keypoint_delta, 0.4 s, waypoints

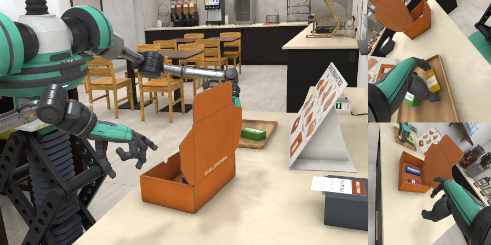R -154 342 825, 15 98 9, 86 -17 48, 73, tips 15 17 124, 25 132 108, 6 77 126, -10 40 66, -22 39 59. L 140 472 1425, 1 100 0, 18 0 98, 81, tips 15 2 125, 24 -95 126, 6 -95 125, -10 -40 67, -21 -40 59. Base. Camera 495, -2 28 96, 100 5 0

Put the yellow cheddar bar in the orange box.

R500500500504499502496501498t500500500i500500500m500500500r500500500l500500499 L500503500501500505499500496t500501500i500500500m500499500r500500499l500500499
